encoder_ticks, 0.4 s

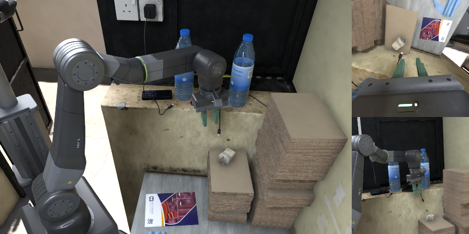R joints -84 29 66 -1 80 107, 189 529 388, 3 7 -100, -40 -91 -8, 30. Torso joints 472. Camera 680 -18 1013, -60 48 -64, 63 78 -1
1097,2381,2796,2034,2964,3270,30,472

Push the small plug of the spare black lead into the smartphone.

1140,2417,2760,2090,2942,3475,30,472
